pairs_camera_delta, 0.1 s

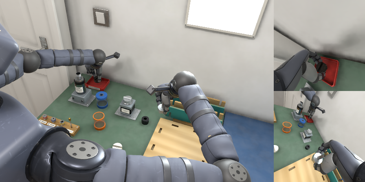R 102 62 945, -2 77 64, -25 -62 74, 33, tips 15 22 124, 23 70 125, 7 70 125, -10 43 56, -22 42 50. L -217 -74 1331, -2 77 64, 44 58 -69, 33, tips 15 -21 124, 24 -69 125, 6 -70 125, -10 -43 56, -22 -42 51. Base. Camera 849, 2 -77 -64

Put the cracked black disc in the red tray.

R: position x=+0 y=-1 z=+0 grip=-15 thumb thumb_x=+2 thumb_y=+27 thumb_z=-8 index index_x=-1 index_y=-13 index_z=-3 middle middle_x=-1 middle_y=-12 middle_z=-4 ring ring_x=+0 ring_y=-1 ring_z=+0 little little_x=+0 little_y=+0 little_z=+0 | L: position x=-1 y=+0 z=+0 rotation rx=+0.1 ry=+0.0 rz=-0.1 grip=-15 thumb thumb_x=+2 thumb_y=-20 thumb_z=-5 index index_x=-2 index_y=+10 index_z=-2 middle middle_x=+1 middle_y=+10 middle_z=-3 ring ring_x=+0 ring_y=+0 ring_z=+0 little little_x=+0 little_y=+0 little_z=+0 | base forward=+0 left=+0 turn_left=+0.0
